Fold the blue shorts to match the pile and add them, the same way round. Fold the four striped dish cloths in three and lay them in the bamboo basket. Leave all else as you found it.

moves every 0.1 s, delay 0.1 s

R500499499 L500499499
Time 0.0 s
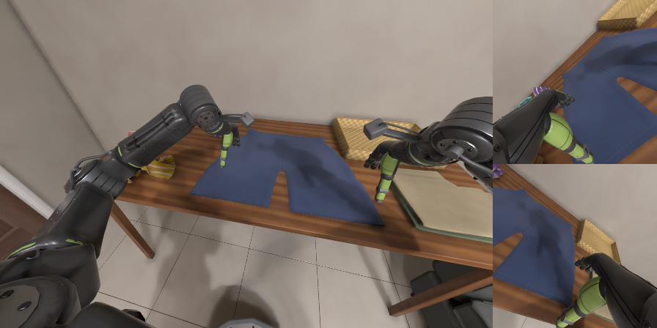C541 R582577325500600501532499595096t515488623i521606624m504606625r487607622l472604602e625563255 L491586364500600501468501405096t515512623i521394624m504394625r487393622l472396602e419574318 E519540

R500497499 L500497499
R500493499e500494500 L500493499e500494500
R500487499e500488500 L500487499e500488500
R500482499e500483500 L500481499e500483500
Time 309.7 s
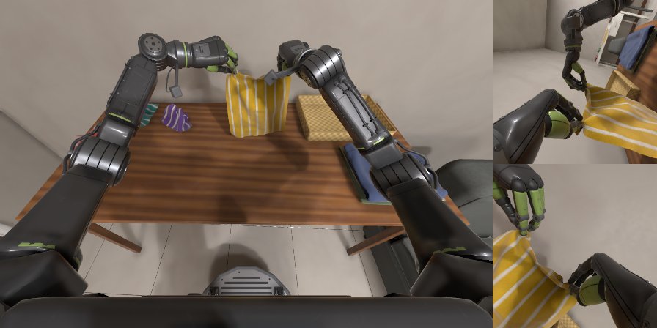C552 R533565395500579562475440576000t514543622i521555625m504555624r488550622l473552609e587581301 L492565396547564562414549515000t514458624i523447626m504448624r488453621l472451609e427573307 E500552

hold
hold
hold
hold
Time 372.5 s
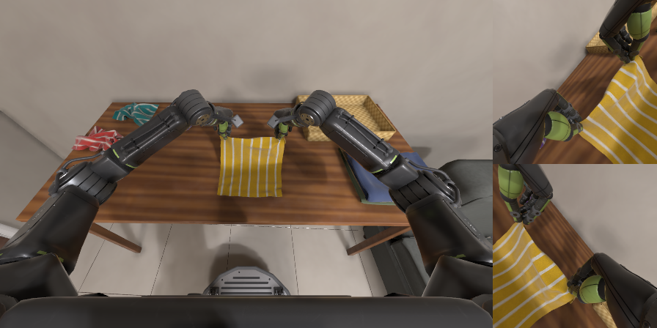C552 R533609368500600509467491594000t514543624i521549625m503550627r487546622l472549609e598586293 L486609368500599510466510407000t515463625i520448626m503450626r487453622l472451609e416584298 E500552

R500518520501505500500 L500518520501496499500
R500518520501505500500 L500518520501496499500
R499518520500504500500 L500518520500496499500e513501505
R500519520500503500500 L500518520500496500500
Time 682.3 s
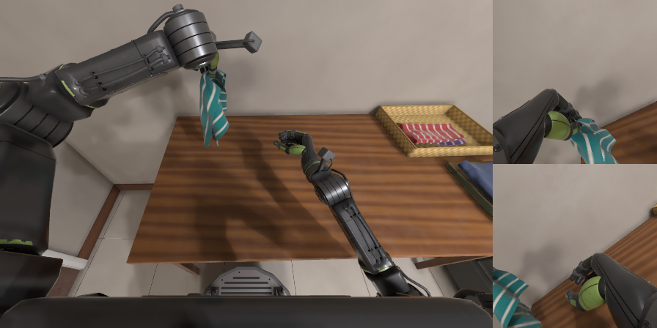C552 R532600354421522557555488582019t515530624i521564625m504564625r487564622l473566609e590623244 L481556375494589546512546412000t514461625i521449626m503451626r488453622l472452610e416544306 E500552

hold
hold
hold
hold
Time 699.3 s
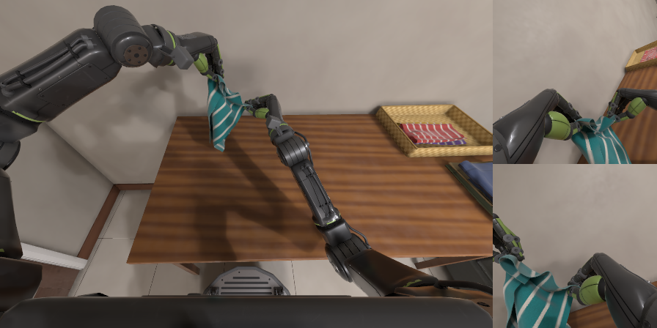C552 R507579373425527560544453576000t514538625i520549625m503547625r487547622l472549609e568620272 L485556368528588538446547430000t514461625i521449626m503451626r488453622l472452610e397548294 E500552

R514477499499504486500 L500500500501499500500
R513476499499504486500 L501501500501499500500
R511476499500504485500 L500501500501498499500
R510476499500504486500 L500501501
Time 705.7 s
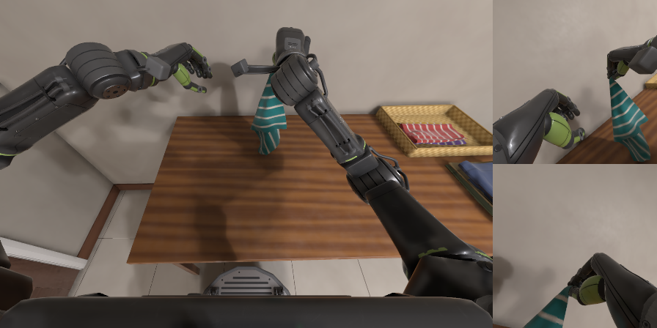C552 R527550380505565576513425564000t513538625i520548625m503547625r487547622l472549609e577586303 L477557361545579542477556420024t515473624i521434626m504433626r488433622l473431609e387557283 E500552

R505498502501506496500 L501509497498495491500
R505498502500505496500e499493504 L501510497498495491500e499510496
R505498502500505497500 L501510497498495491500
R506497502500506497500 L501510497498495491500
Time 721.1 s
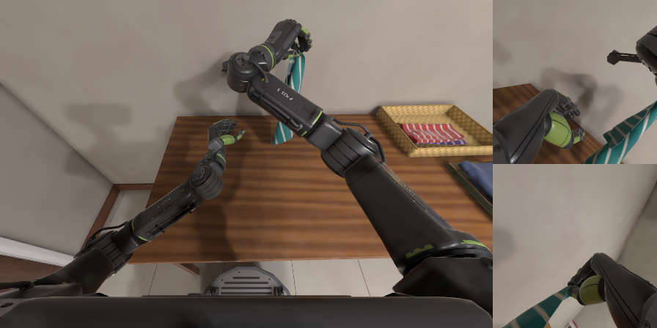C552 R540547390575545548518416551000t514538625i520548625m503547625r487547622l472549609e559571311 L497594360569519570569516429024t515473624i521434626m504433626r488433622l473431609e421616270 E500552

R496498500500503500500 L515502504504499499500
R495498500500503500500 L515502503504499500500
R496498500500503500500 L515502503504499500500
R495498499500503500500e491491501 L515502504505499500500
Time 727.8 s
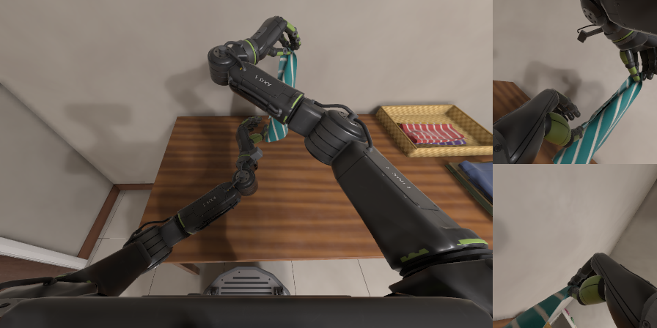C552 R534547391580546539524416549000t514538625i520548625m503547625r487547622l472549609e547561312 L517597369565504576572527436016t515468624i521438625m504435625r488435622l472433609e444619275 E500552

L506500511t500502501
L506500511
L507499511e507493511
L507500511
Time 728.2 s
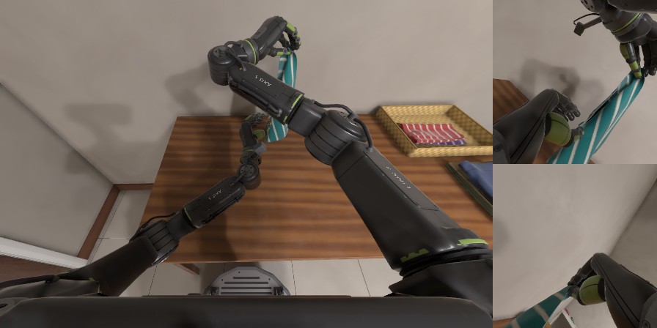C552 R534547391580546539524416549000t514538625i520548625m503547625r487547622l472549609e547561312 L520598375565504576572527436019t515470625i521436625m504436625r488435622l472433609e447617278 E500552

L506500511
L506500511
L506499511
L506499509
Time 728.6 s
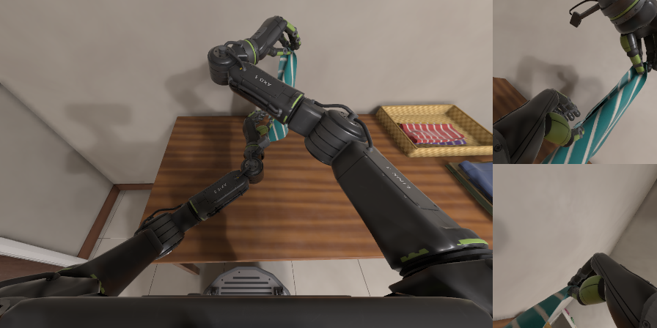C552 R534547391580546539524416549000t514538625i520548625m503547625r487547622l472549609e547561312 L523598380565504576572527436019t515470625i521436625m504436625r488435622l472433609e451615281 E500552

L504499506
L503499504
hold
hold
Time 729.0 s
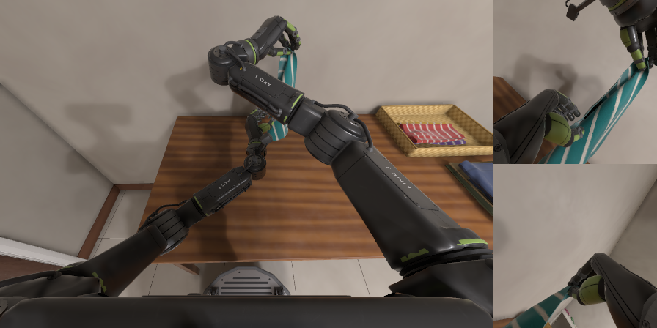C552 R534547391580546539524416549000t514538625i520548625m503547625r487547622l472549609e547561312 L525598383565504576572527436019t515470625i521436625m504436625r488435622l472433609e454613283 E500552

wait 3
L499499499
hold
L499499499
hold
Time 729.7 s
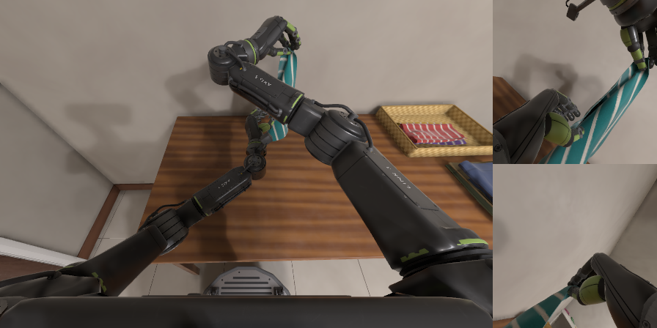C552 R534547391580546539524416549000t514538625i520548625m503547625r487547622l472549609e547561312 L524598383565504576572527436019t515470625i521436625m504436625r488435622l472433609e454613283 E500552

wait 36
Lt500498500i500501500m500501500r500501500l500501500
Lt500494500i500505500m500505500r500505500l500505500
Lr500505500
Lt500495500i500505500m500505500r500505500l500505500
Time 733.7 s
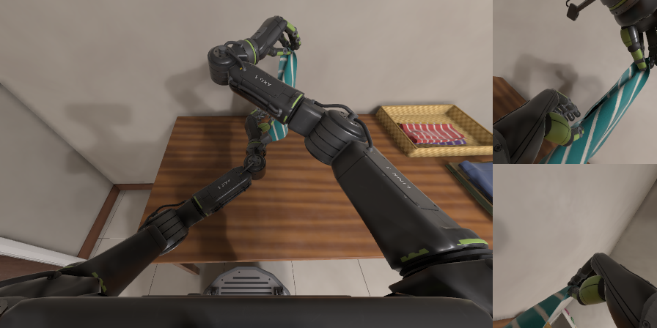C552 R534547391580546539524416549000t514538625i520548625m503547625r487547622l472549609e547561312 L524598383565504576572527436015t515468625i521438625m504438625r488437622l472435609e453613283 E500552

Lt500495500i500505500m500505500r500505500l500505500
Lt500495500i500505500m500505500r500505500l500505500
Lt500495500i500506500m500505500r500505500l500505500
Lt500494500i500506500m500505500r500506500l500505500
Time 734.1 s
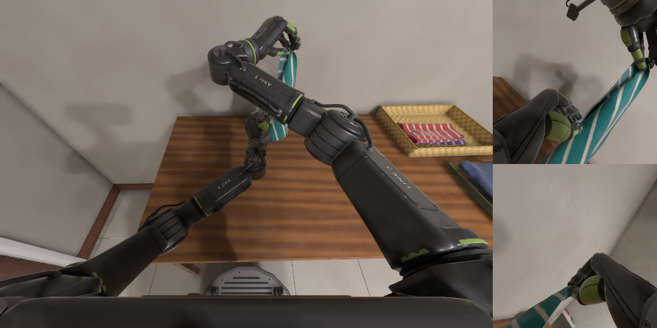C552 R534547391580546539524416549000t514538625i520548625m503547625r487547622l472549609e547561312 L524598383565504576572527436002t515461625i521445626m504444625r488444622l472442609e453613283 E500552

Lt500493500i500506499m500505500r500506500l500505500
Li500507498m500506500r500506500l500505500
Lt500493497i499506498m500502499l501504500
Lt501484495i499512496m501505498
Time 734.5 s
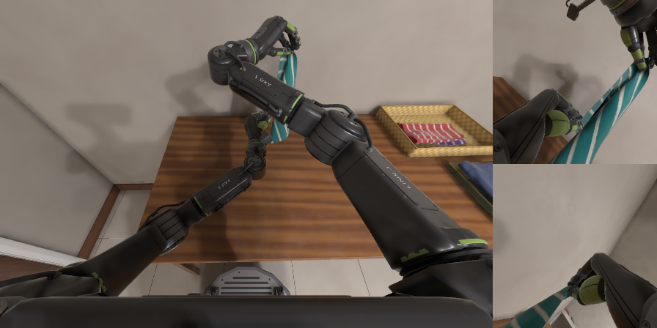C552 R534547391580546539524416549000t514538625i520548625m503547625r487547622l472549609e547561312 L524598383565504576572527436000t515460626i522447627m504449626r487451622l472448609e453613283 E500552

Lt501477492i498515494m501506497
Lt502476491i498515494m501507497l500501500
hold
hold
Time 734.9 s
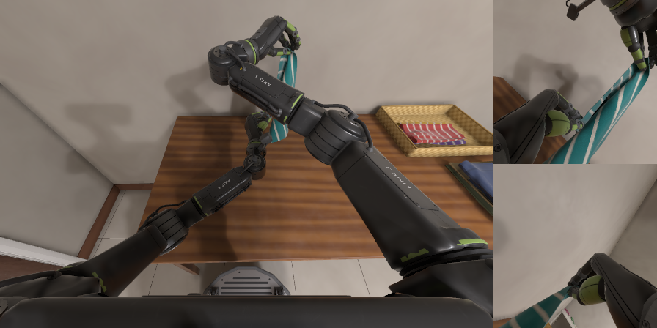C552 R534547391580546539524416549000t514538625i520548625m503547625r487547622l472549609e547561312 L524598383565504576572527436000t516458626i522447626m504451626r487453622l473451609e453613283 E500552

hold
hold
hold
hold
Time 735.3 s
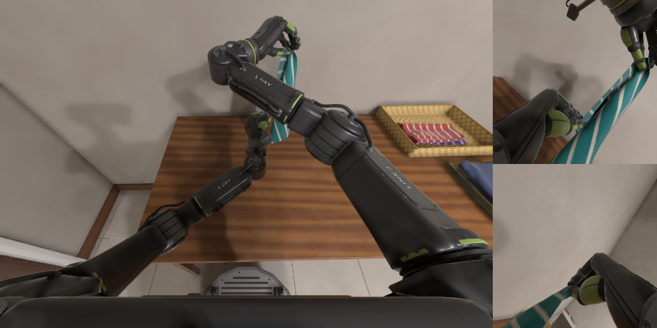C552 R534547391580546539524416549000t514538625i520548625m503547625r487547622l472549609e547561312 L524598383565504576572527436000t516458626i523448626m504451626r487453622l472451609e453613283 E500552

hold
hold
hold
hold
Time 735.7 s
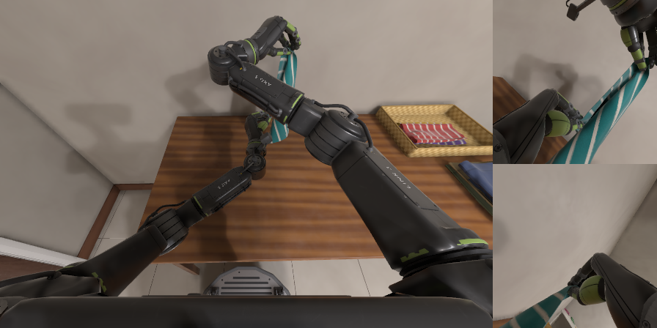C552 R534547391580546539524416549000t514538625i520548625m503547625r487547622l472549609e547561312 L524598383565504576572527436000t516458626i523448626m504451626r488453622l472451609e453613283 E500552

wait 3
R501499498500499501500 L498499499
R501500498500497502500e508499501 L496498500499500500500
R503502499499495504500e513498502 L492498501497501500500
R503503499498492505500 L488497501496502500500
R503503499497491506500 L486497502496502501500
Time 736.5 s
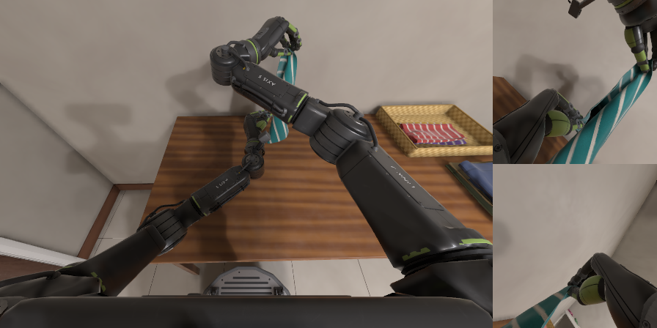C552 R534547391577549542525417551000t514538625i520548625m503547625r487547622l472549609e551561312 L523598383566506575572526435000t516458626i523448626m504451626r488453622l473451609e452613283 E500552

R504504499497490506500 L486497502495502501500
R504503499497490506500 L486495502495502500500
R504503499497490506500 L487494502495502500500
R503503500497490507500 L486494502495502500500
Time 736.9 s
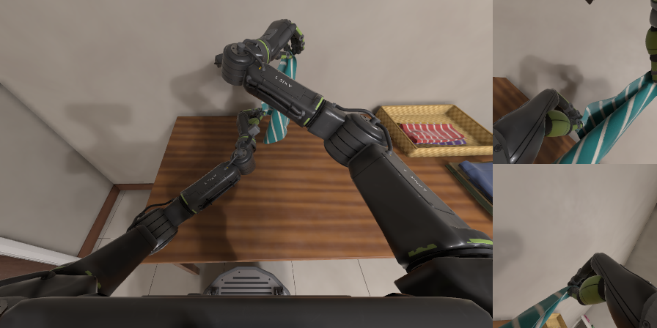C552 R535550392566557550524422558000t514538625i520548625m503547625r487547622l472549609e560564312 L517598384568512573570522431000t516458626i523448626m504451626r488453622l472451609e446613284 E500552

R504503500497490507500e519504498 L486494503496503501500
R504504500497490506500 L486494503496503503500
R504503500497490506500 L486493502497503505500
R503503500497490507500 L486492502498503507500e478486510
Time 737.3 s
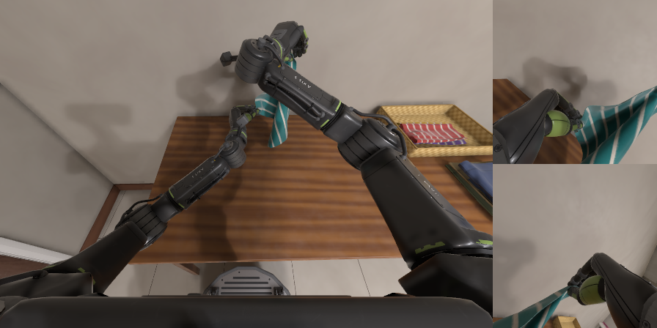C552 R536552392552565556522427565000t514538625i520548625m503547625r487547622l472549609e568566311 L511596386570518569567518428000t516458626i523448626m504451626r488453622l473451609e439610286 E500552

R503502500497490507500e512510496 L486489503499504509500
R504503500497490506500 L486488504499504510500
R504503500498490506500 L486488504499504510500
R504502500498490506500 L486487504499504511500
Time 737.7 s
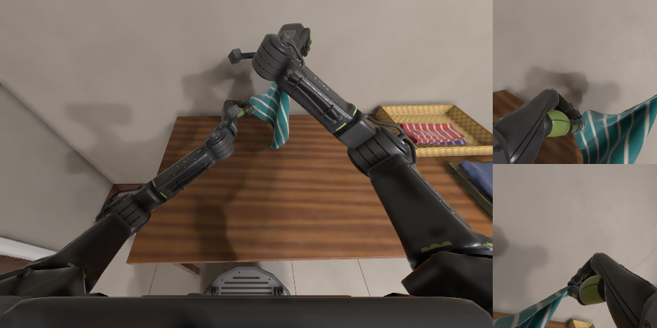C552 R537554393536572559518432571000t513538625i520548625m503547625r487547622l472549609e574570310 L505592387571528565560524424000t516458626i523447626m504451626r488453622l473451609e429604290 E500552

R503502501497490506500 L487486503499504511500
R503502501497490506500 L488486503500504511500
R504502501498491506500 L490487503499504511500
R503502501498492506500 L491486503499503511500
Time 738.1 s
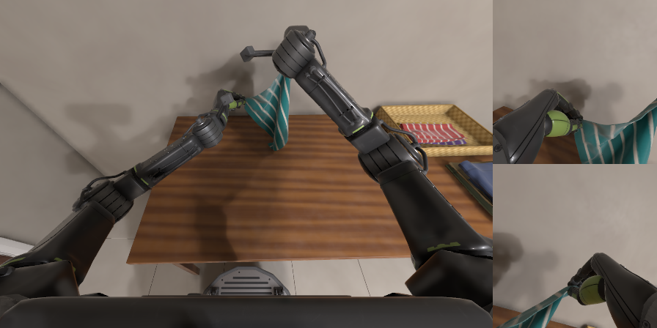C552 R538556394521577561513436576000t513538625i520548625m503547625r487547622l472549609e580573307 L499588389569540561551532420000t516458626i523447626m504451626r488453622l472451609e421595294 E500552

R503502501498493504500 L492486503499502511500
R503502500498494504500 L492486503500502512500t501478492e490475509
R503502500498494504500 L493486502500502512500e491474509
R502501501499494504500 L493486502499502512500
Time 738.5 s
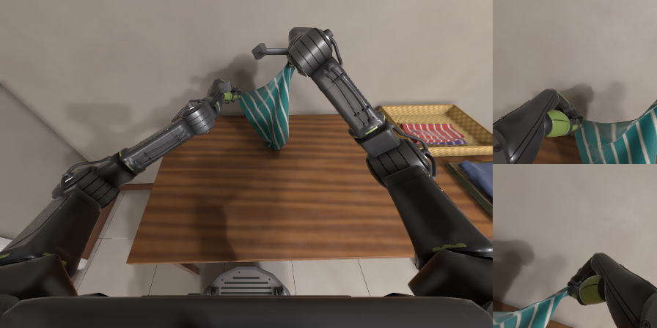C552 R539557395509580560509440579000t513538625i520548625m503547625r487547622l472549609e584574305 L495583391563552558542539418000t516457626i523447626m504451626r488453622l473451609e416585297 E500552

R502501501499494504500 L494485502499502512500
R503502501498494504500 L494485503499502512500
R503501500498494504500 L495486502499502513500
R502501500499495503500 L496485502500501513500
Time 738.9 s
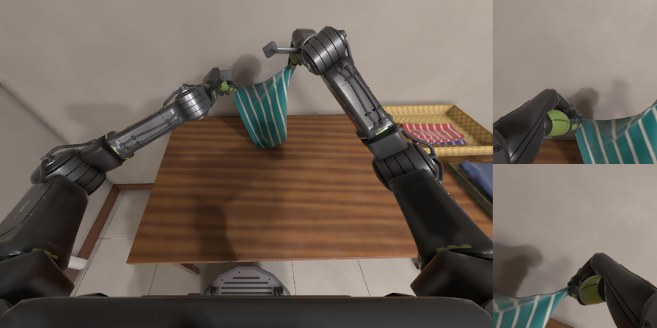C552 R539558396499581558505442581000t513538625i520548625m503547625r487547622l472549609e587575304 L492577392554563555532545417000t516457626i523447626m504451626r488453622l472451609e413575301 E500552

R502500501499495503500 L497485502500501512500
R501501501499496503500 L498485502500502512500
R501501500499497502500 L497485502500501512500
R501501500499497502500 L497485502500501512500
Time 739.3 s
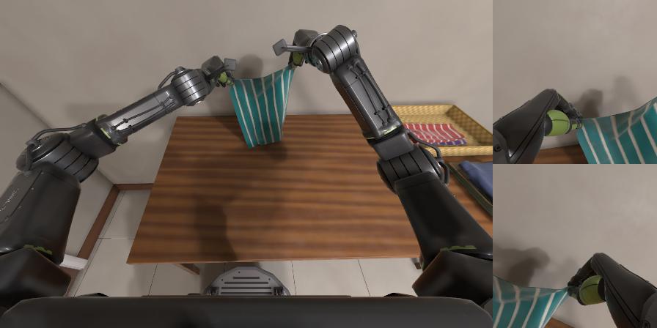C552 R540559396491582556502444583000t513538625i520548625m503547625r487547622l472549609e589576303 L490572394543572554522550416000t516457626i523447626m504451626r488453622l472451609e413567303 E500552

R501500500499497502500 L498485502500501512500
R501501500499497502500 L499485502500501512500e505479505
R501500501500497502500 L499485502500501512500
R501500501500497502500 L499485502500501512500
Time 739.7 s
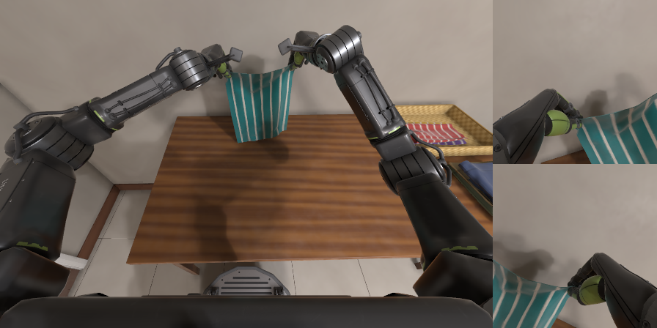C552 R540560397486583554500445584000t513538625i520548625m503547625r487547622l472549609e590576302 L489567395530579554511553416000t515457625i523447626m504451626r488453622l472451609e415559305 E500552

R501500500499498501500 L500487501500501511500
R500500499499498501500 L500489501500500508500
L500493500500500505500
L500496499
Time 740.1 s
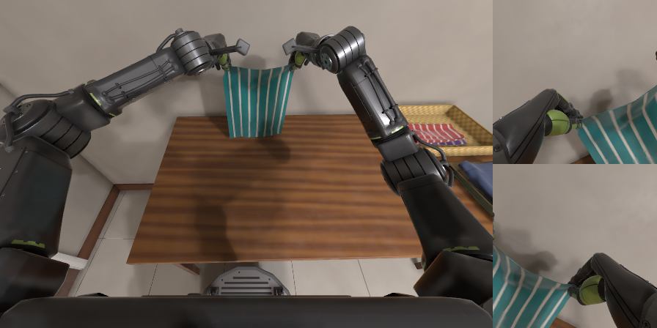C552 R540561397482583553498446584000t513538625i520548625m503547625r487547622l472549609e591576302 L488562396518583553502554416000t515456625i523447626m504451626r488453622l473451609e417552307 E500552

hold
hold
hold
hold
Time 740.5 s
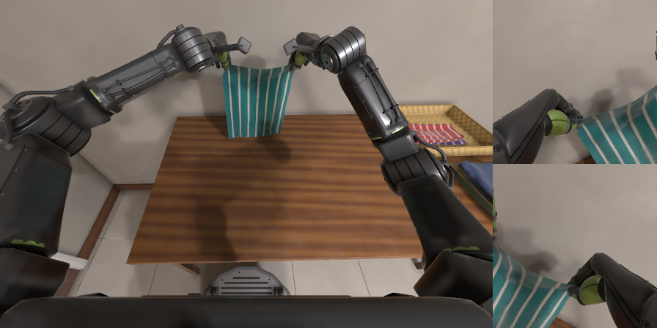C552 R540561397482583553497446584000t513538625i520548625m503547625r487547622l472549609e591577302 L488561396516583553501554416000t515456625i523447626m504451626r488453622l472451609e418551307 E500552

hold
hold
hold
hold
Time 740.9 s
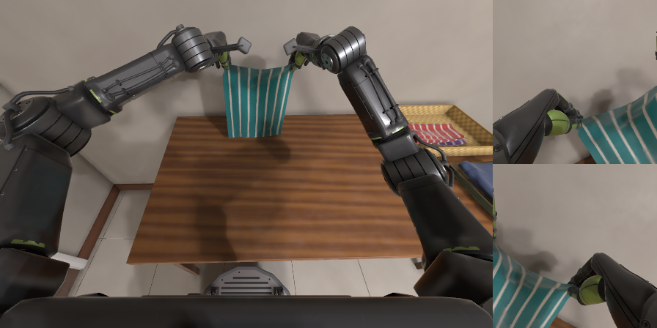C552 R540561397482583553497446584000t513538625i520548625m503547625r487547622l472549609e591576302 L488561396516583553501554416000t515456625i523447626m504451626r488453622l472451609e418551307 E500552

R498498499
hold
hold
hold
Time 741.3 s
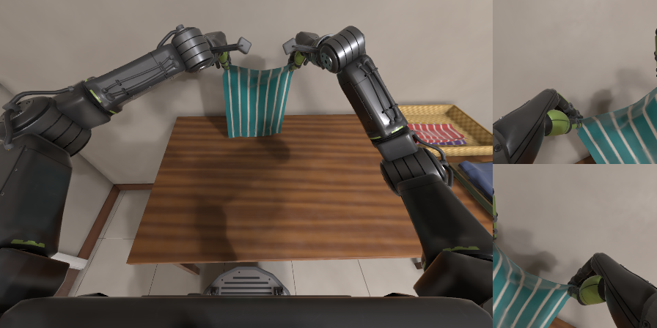C552 R540561397482583553497446584000t513538625i520548625m503547625r487547622l472549609e591576302 L488561396516583553501554416000t515456625i523447626m504451626r488453622l472451609e418551307 E500552

hold
hold
hold
hold
hold
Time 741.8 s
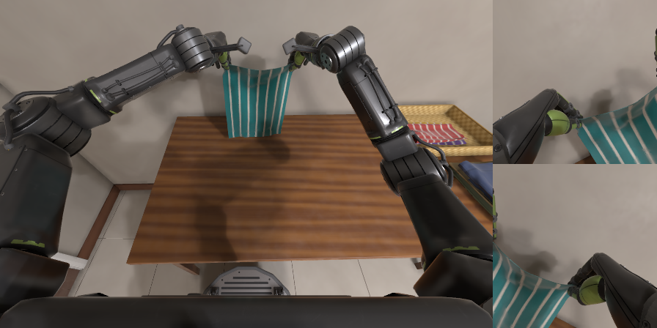C552 R540561397482583553497446584000t513538625i520548625m503547625r487547622l472549609e591576302 L488561396516583553501554416000t515456625i523447626m504451626r488453622l472451609e418551307 E500552

hold
R501503498 L500502498
R501508496500499500500 L499507496
R502513492 L498513492500500501500
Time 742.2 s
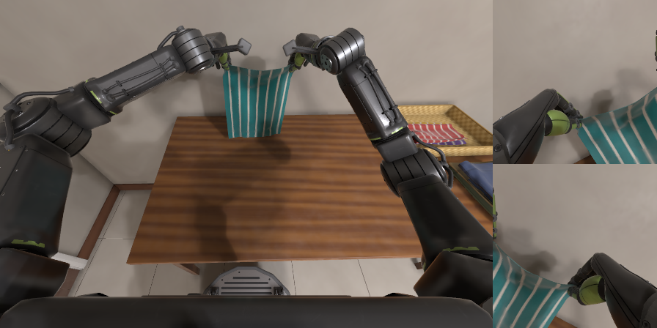C552 R540562397482583553497446584000t513538625i520548625m503547625r487547622l472549609e591577302 L488562396516583553501554416000t515456625i523447626m504451626r488453622l473451609e418552307 E500552

R502516487 L499516487
R501516481 L499515481
R501513476 L499513476e489508494
R500512473 L500512474e489506494
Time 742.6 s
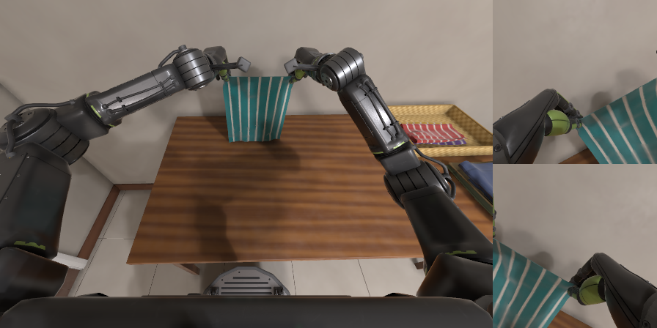C552 R541569391481583553497446584000t513538625i520548625m503547625r487547622l472549609e594582297 L487569390516583553501554416000t515456625i523447626m504451626r488453622l472451609e415556305 E500552

R501513474 L500514474e489506494
R500515476e512511486 L500516476
R500516477 L500515477
R500517477 L500517477
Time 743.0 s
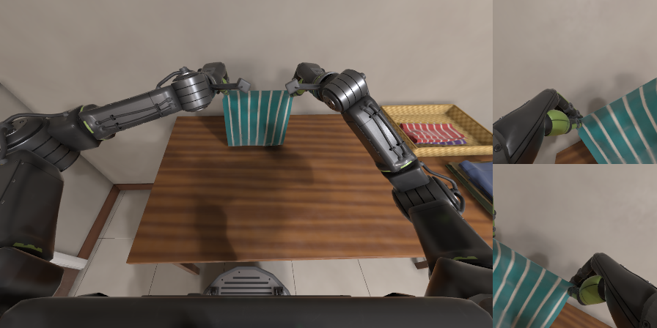C552 R541575381481583553497446584000t513538625i520548625m503547625r487547622l472549609e600588291 L488575380516583554501554416000t515456625i523447626m504451626r488453622l472451609e410558303 E500552

R501518477 L500518478
R501517478 L500518478
R500517478 L500518478
R500518479 L500518479
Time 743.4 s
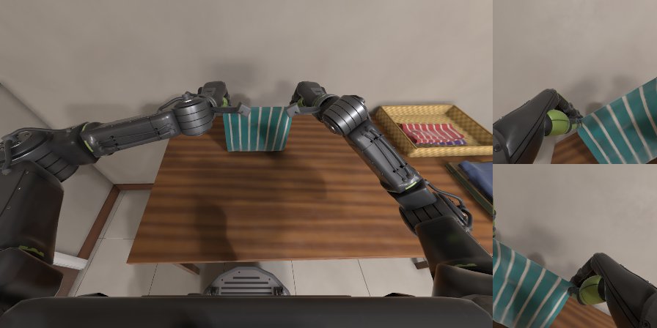C552 R541583371481583553497446584000t513538625i520548625m503547625r487547622l472549609e604593284 L488583370516583553501554416000t515456625i523447626m504451626r488453622l473451609e407564301 E500552

R500519479 L500518479
R500519479 L500519479501501500500
R501518479 L500519479
R500518479501500500500 L500519479e498510495
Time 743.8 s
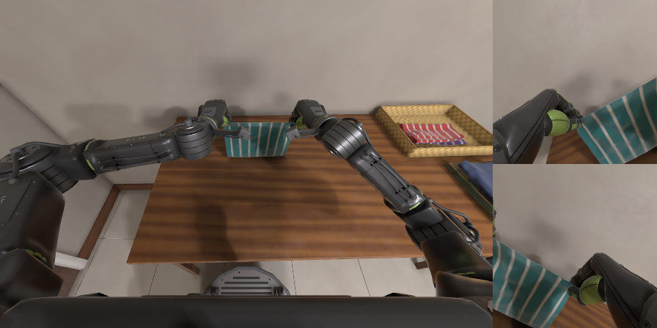C552 R541592363481583553497446584000t513538625i520548625m503547625r487547622l472549609e607598276 L488592362516583554500555416000t515456625i523447626m504451626r488453622l472451609e405569298 E500552

R500519479 L500520480e500509496
R500520480 L500520480
R501520480 L500520480500500500500
R500519480 L500519480501499500500
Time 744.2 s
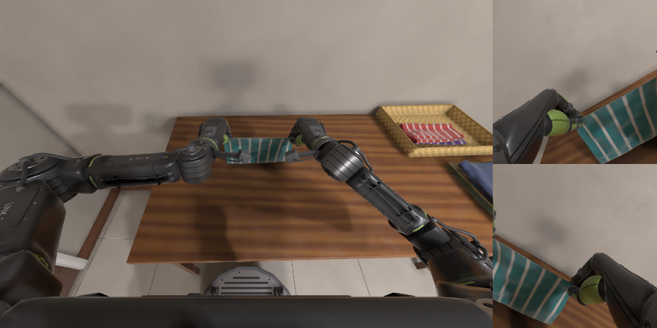C552 R541601354481582554497445583000t513538625i520548625m503547625r487547622l472549609e610602267 L488600353516582554500555416000t515456625i523447626m504451626r488453622l473451609e404574296 E500552

R500519479e507505479 L500519480
R501520479501500500500e507504478 L500519479
R500520480 L500520480
R500520480 L500520480
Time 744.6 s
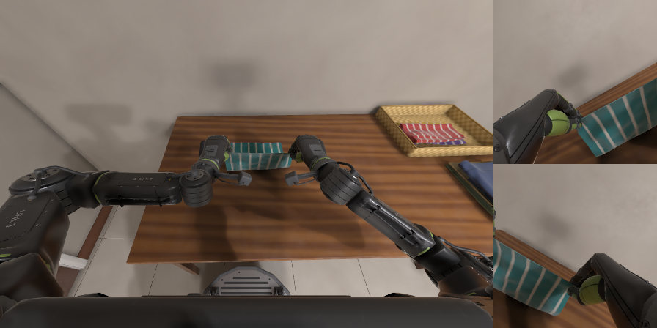C552 R542609346481582554497444583000t513538625i520548625m503547625r487547622l472549609e612605258 L488609345516582555501556417000t515456625i523447626m504451626r488453622l473451609e404581293 E500552

R500519480 L500520480501500500500e500512493
R500519480 L500520480e501512493
R501520480 L500520480e501512493
R501520480501500500500 L500520480
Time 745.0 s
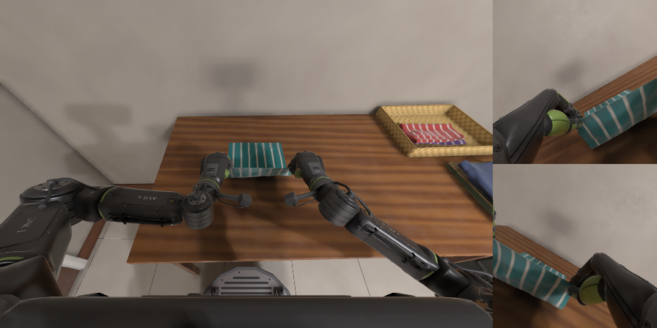C552 R542618338481582554497444583000t513538625i520548625m503547625r487547622l472549609e613607248 L489618337516581556501556417000t515456625i523447626m504451626r488453622l473451609e404587290 E500552

R500520480 L500520480
R500520480 L500520480
R500520480 L499520481501500500500
R500520481 L499521481
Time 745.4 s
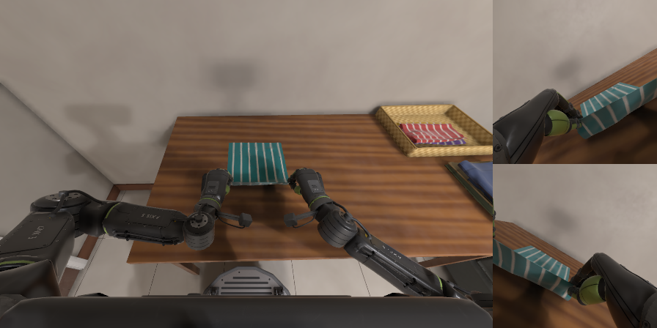C552 R542627330481581555497443582000t513538625i520548625m503547625r487547622l472549609e613608238 L489627329516581556501557418000t515456625i523447626m504451626r488453622l473451609e405593286 E500552

R500520481 L500521481e503511493
R501520482 L500520482
R501518483 L500518484
R500513487e499499487 L500514487
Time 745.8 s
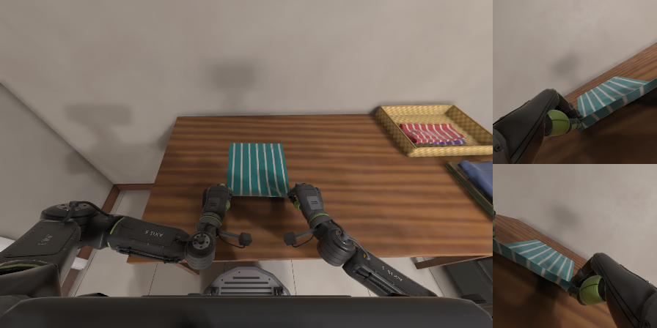C552 R542636322481581555497444582000t513538625i520548625m503547625r487547622l472549609e612609228 L489636321516581556501557418000t515456625i523447626m504451626r488453622l473451609e406598282 E500552

R500509492 L500508492
R500504496 L499504496
R500501499 L499501499
hold
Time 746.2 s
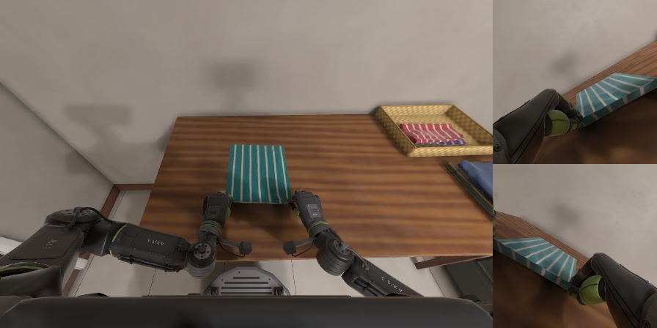C552 R542640319481581555497444582000t513538625i520548625m503547625r487547622l472549609e612609224 L489640318516581556501557418000t515456625i523447626m504451626r488453622l473451609e406601280 E500552

hold
Ri500490496m502495498 Lm500506497
Rt503514495i501496498m501500499r500504500l500504501 Lt501487495i497509496m500501498r500496500l499496500
Rt502502498i501507501m501509500r500508500l499511501 Lt500502498i498498499m500493499r500492500l499492500
Rt501494499i501514501m500513500r500512500l500514500 Lt500512499i499489500m500487500r500488500l500489500
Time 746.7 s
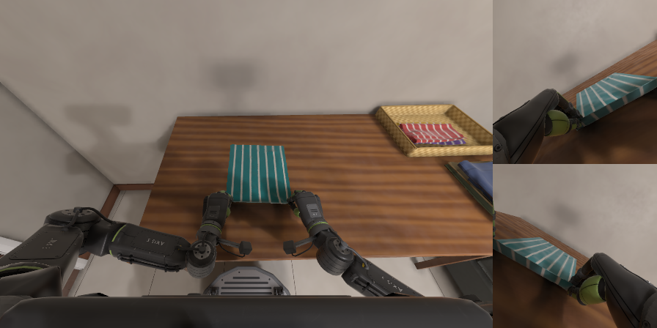C552 R542640319481581555497444582000t514538625i521549625m504549625r487549622l472551610e612609224 L489640318516581556501557418000t515456625i522446627m504450625r488451622l472449609e406601280 E500552

Rt501493499i500515500m500514500r500514500l501511499 Lt500514500i499491499m500487501r500486500l501489500
Ri500512499m500508500r500509500l501506499 L500500499t500512500m500492500r500491500
Ri500504499m500503500l500503500 Lt500505500i500498499m500498500l500495500
Rt500499501 Lt500501500
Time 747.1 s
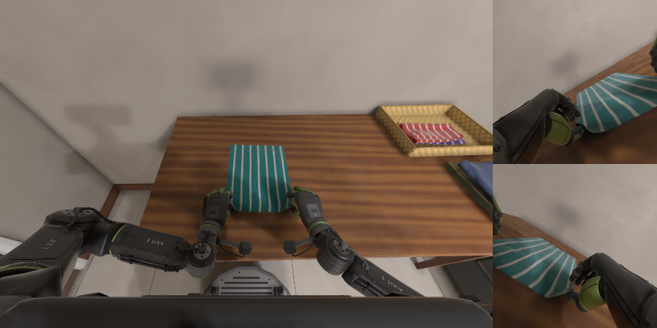C552 R542640319481581555497444582018t515531624i521564625m504563625r487563622l473564609e612609224 L489640318516581556501557418018t515470624i521437626m504436625r487437622l473437609e406601280 E500552

Ri500499500 Lt500499500i500501500
R500500499
hold
R499500499
L500500499
